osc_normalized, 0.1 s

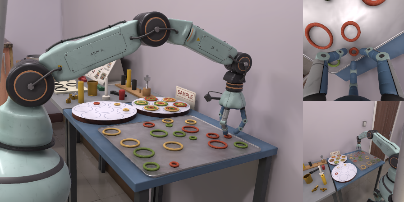R 614 -202 36, 0 0 -100, 98 22 0, 36, tips 0 -26 147, 23 13 147, -22 13 147. Base. Camera -294 -832 419, 62 74 -26, 78 -63 5

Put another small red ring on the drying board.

[0.001, 0.002, -0.035, 0.000, 0.000, 0.000, 0.49, 0.000, 0.000, 0.000, 0.000, 0.000, 0.000, 0.000, 0.000, 0.000, 0.000, 0.000, 0.000]
